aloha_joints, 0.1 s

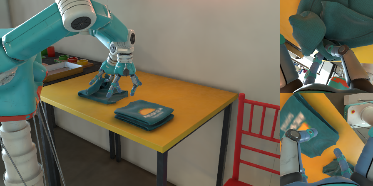R joints 122 49 -117 98 -57 62 108, 474 -166 145, 0 1 -100, -61 79 0, 50, tips 0 -32 123, 96 0 108, 0 32 123, -92 0 113. L joints 98 36 -96 86 -69 102 17, 419 182 87, -35 41 -84, 55 -64 -54, 2, tips 0 5 122, 97 0 108, 0 -11 122, -94 0 109. Torso joints 374. Base. Camera 290 -1194 534, 21 91 -36, 97 -23 -1
[1.718, 0.629, -1.672, 1.502, -1.196, 1.778, 0.288, 0.02, 0.000, 0.005, 0.122, 0.097, 0.000, 0.108, 0.000, -0.011, 0.122, -0.094, 0.000, 0.109, 2.127, 0.856, -2.042, 1.714, -0.993, 1.083, 1.882, 0.40, 0.000, -0.032, 0.123, 0.096, 0.000, 0.108, 0.000, 0.032, 0.123, -0.092, 0.000, 0.113, 0.374, 0.000, 0.000, 0.000]

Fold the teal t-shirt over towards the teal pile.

[1.704, 0.582, -1.681, 1.441, -1.207, 1.781, 0.271, 0.00, 0.000, 0.002, 0.120, 0.097, 0.000, 0.108, 0.000, -0.006, 0.120, -0.096, 0.000, 0.108, 2.127, 0.856, -2.042, 1.714, -0.993, 1.083, 1.882, 0.40, 0.000, -0.032, 0.123, 0.096, 0.000, 0.108, 0.000, 0.032, 0.123, -0.095, 0.000, 0.109, 0.374, 0.000, 0.000, 0.000]
